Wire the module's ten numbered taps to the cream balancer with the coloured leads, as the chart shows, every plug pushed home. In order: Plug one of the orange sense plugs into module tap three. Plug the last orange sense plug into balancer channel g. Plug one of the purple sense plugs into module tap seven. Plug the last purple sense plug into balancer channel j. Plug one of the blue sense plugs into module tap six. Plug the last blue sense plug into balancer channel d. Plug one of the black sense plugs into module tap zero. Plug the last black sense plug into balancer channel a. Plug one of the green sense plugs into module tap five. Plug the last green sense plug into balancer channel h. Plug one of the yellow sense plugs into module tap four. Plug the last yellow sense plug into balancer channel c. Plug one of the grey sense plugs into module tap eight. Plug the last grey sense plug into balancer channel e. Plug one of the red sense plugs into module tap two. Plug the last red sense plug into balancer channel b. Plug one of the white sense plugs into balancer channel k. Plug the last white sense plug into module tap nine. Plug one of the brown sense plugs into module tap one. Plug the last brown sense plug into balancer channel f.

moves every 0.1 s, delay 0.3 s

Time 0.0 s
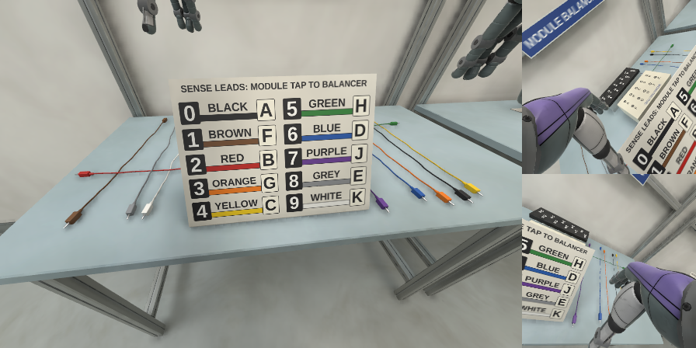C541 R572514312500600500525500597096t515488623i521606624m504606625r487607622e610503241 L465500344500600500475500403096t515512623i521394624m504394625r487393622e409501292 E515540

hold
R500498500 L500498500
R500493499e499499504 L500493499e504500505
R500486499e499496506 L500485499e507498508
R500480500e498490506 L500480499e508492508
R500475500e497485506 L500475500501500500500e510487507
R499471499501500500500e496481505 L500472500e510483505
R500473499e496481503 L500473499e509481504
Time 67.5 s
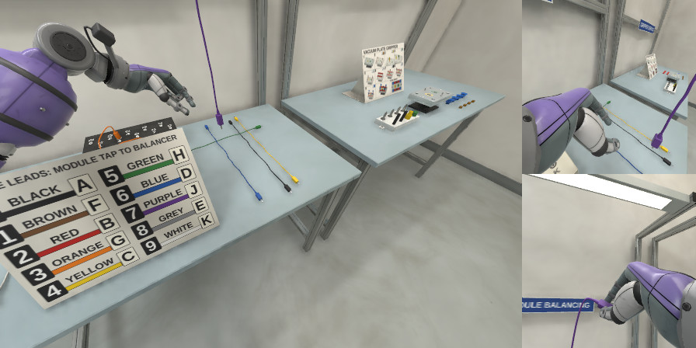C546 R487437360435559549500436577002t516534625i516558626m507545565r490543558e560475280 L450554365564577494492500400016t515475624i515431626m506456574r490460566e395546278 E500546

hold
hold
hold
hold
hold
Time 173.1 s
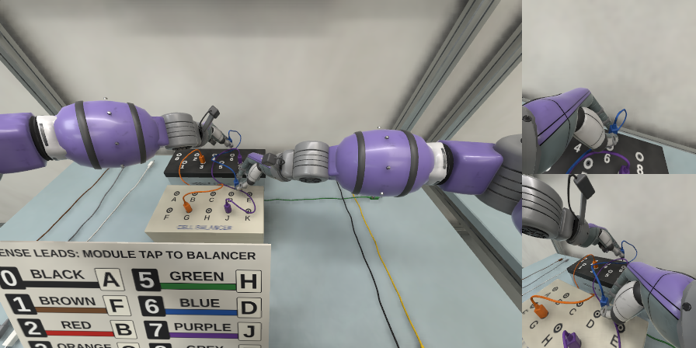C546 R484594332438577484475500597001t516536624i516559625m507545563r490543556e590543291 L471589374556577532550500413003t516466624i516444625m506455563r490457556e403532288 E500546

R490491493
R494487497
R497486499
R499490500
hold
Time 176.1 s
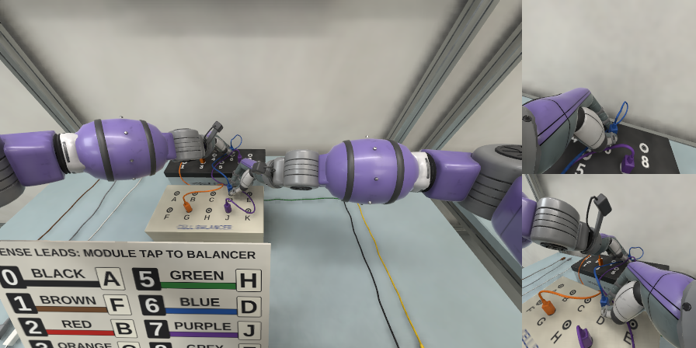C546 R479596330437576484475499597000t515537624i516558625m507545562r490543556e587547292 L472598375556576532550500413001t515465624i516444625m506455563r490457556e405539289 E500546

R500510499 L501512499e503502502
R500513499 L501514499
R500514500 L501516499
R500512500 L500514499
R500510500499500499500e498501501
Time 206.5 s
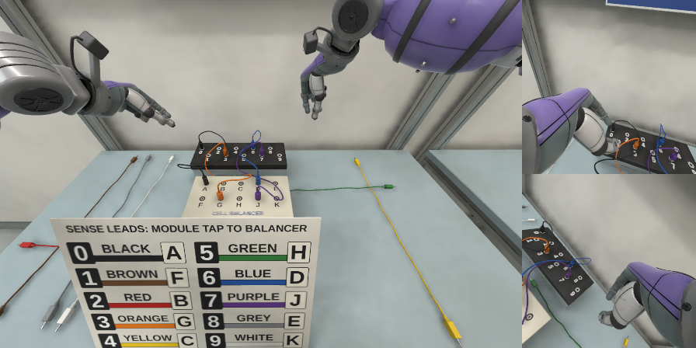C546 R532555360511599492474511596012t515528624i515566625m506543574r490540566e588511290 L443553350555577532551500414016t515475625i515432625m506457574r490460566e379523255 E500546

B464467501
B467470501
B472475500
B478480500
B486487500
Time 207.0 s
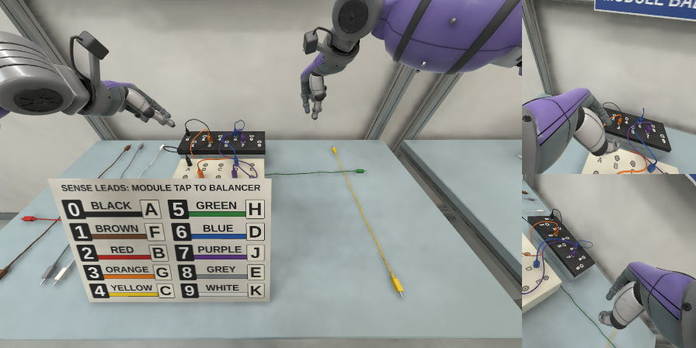C546 R531555360511599492474511596012t515528624i515566625m506543574r490540566e590511289 L443553349555577533551500414016t515475625i515432625m506457574r490460566e380523254 E500546

B492493500
hold
hold
hold
hold
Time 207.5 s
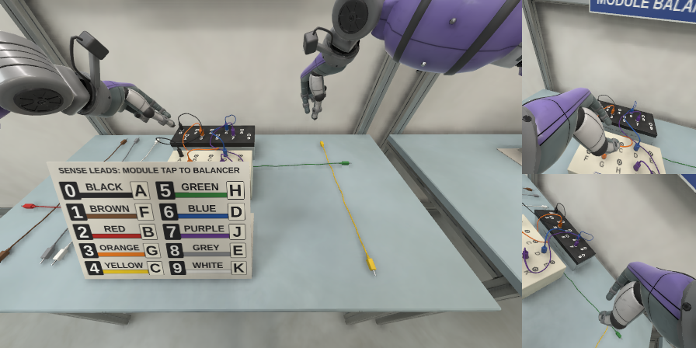C546 R531555360511599492474510596012t515528624i515566625m506543574r490540566e588511291 L442553349555577533551500414016t515475625i515432625m506457574r490460566e379523256 E500546

hold
R507505503501501497500 L500498498
R514512508502502494500 L499496496
R524520513503503490500 L498493493
R533527518503503486500 L498490490
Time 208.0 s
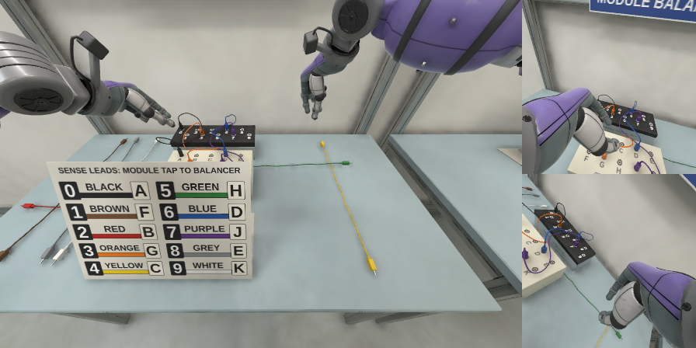C546 R531555360511599492474511596012t515528624i515566625m506543574r490540566e588511290 L443553349555577533551500414016t515475625i515432625m506457574r490460566e379523255 E500546

R537531520504504484500 L498488489
R539532521505504483500 L498488488
R539531521505504483500 L497489488
R539532521505505483500 L497489488
R538532521505505483500 L497489489
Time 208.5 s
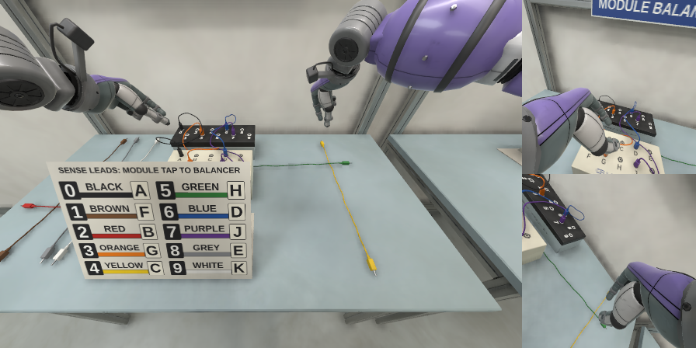C546 R545565367530595496481510598012t515528624i515566625m506543574r490540566e588514291 L442549346555577533551500414016t515475625i515432625m506457574r490460566e378523252 E500546

R538532521505504484500 L498489489500501500500
R538532521505504484500 L498489489
R538533521505504484500 L497488489
R536533521505504484500 L497489489
R533534519504503485500 L498489489
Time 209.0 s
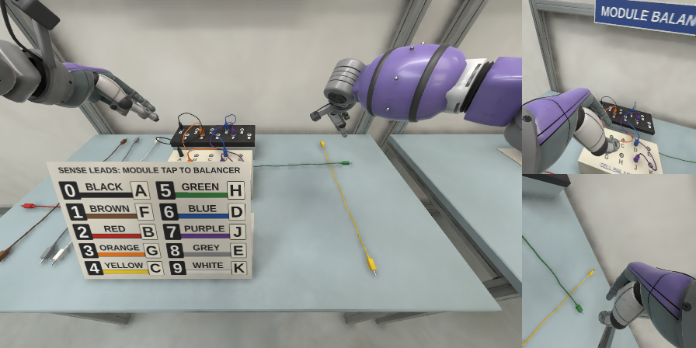C546 R567581379556583500491506599012t515528624i515566625m506543574r490540566e585522295 L440544339555577533551500414016t515475625i515432625m506457574r490460566e376523247 E500546

R524542513503502489500 L497489489
R513545507502501494500 L498489489
R505540503 L498491491
R501529501501500499500 L499494494
R499515500 L499497497
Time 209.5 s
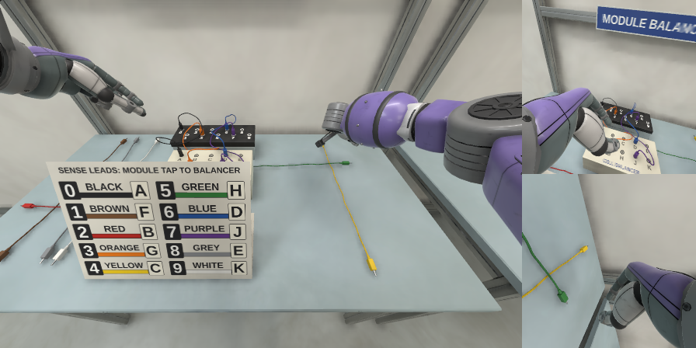C546 R585601388576565500499501600012t515528624i515566625m506543574r490540566e573539300 L439537333555577533550500414016t515475625i515432625m506457574r490460566e375523242 E500546

R499506500
hold
hold
hold
hold
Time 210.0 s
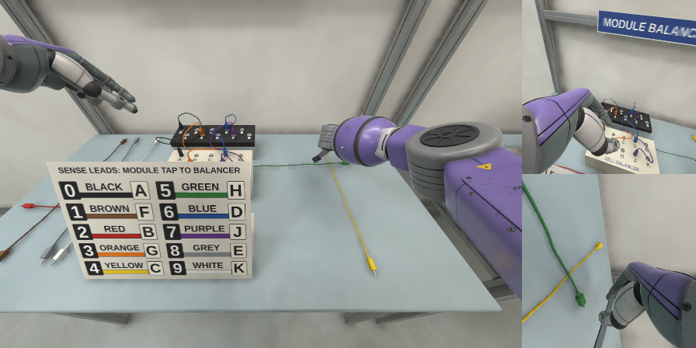C546 R586611389577564500499500600012t515528624i515566625m506543574r490540566e569545300 L438535331556577532550500414016t515475625i515432625m506457574r490460566e375523241 E500546

R500506500
R500514500
R499523500
R499527501
R499524500
R499518500
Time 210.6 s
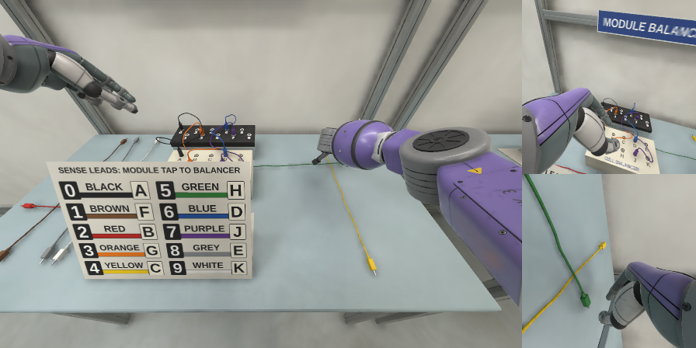C546 R586616389577564500499500600012t515528624i515566625m506543574r490540566e566549300 L438535331556577532550500414016t515475625i515432625m506457574r490460566e375523241 E500546

R500510500
R500506500
hold
R500501500
hold
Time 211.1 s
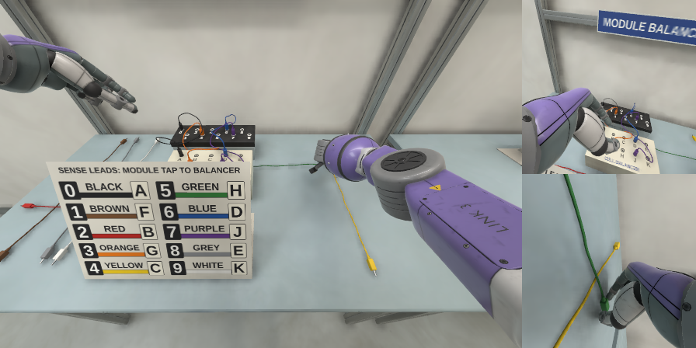C546 R586624389577564500499500600012t515528624i515566625m506543574r490540566e560556299 L438535331556577532550500414016t515475625i515432625m506457574r490460566e375523241 E500546

Rt500505500i500496500
hold
Ri500496500
Rt499504500i500496500
Ri500496500
Rt500504500i501495500
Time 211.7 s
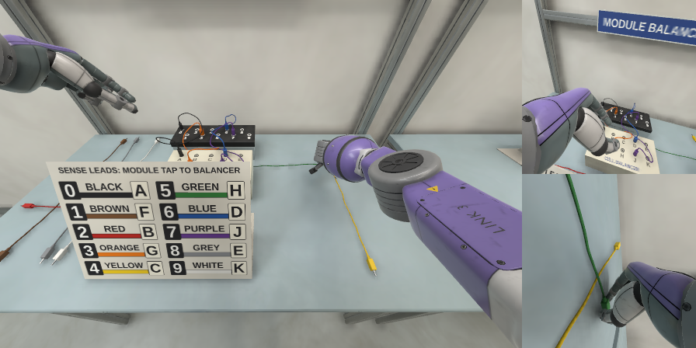C546 R586625389577564500499500600006t515532624i516563625m506543574r490540566e560557299 L438535331556577532550500413016t515475625i515432625m506457574r490460566e375523241 E500546

Rt500501500i500498500
Rt501505498i501495498m500500499
Rt501510496i501490496m500500497r500500497
Rt502514495i502487495
Rm500500497r500500497
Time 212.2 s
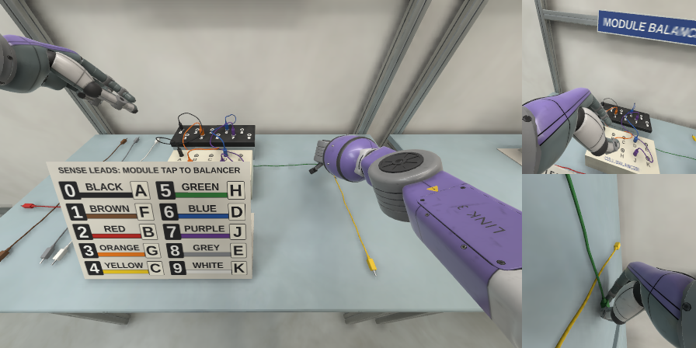C546 R586625389577564500499500600003t515534625i516560626m506543574r490540566e560557299 L438535331556577532550500414016t515475625i515432625m506457574r490460566e375523241 E500546

Rm500500497r500500497
Rt501513496m500500497
Rm500500497r500500497
hold
R500497500m500500497r500501497 L501500501
R500491500 L503501502500501500500
R500481500m500500497r500501498 L507502504500502500500
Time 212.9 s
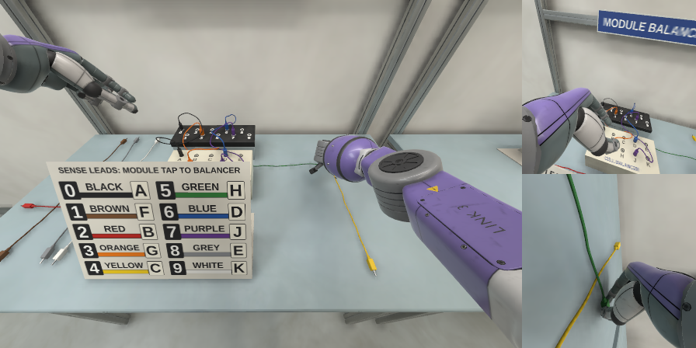C546 R586625389577564500499500600001t515536624i516558625m506544568r490540560e560557299 L438535331556577532550500414016t515475625i515432625m506457574r490460566e375523241 E500546

R498472500501500501500 L510503507500503500500
R495465499502499505500m500501498r500501499 L512504509500504500500
R489463497503497510500 L513504509500504500500
R484462495504495514500 L513504508500503500500
R480461494505494516500m500500499r500501499 L513504508500503500500
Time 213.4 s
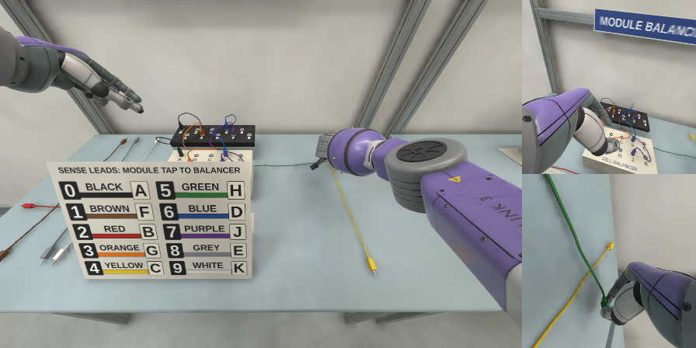C546 R586618389576564501499499600001t515536624i516558625m506544564r490541557e566550300 L441536332556577531548500412016t515475625i515432625m506457574r490460566e375523244 E500546

R479462494506494517500 L513504508500504500500
R479463495506494517500 L513504509500504500500e503494511
R479462495506494518500 L513504509501504500500
R480462495506494518500 L512504509501503500500
R480465494505494518500 L513506508500503500500
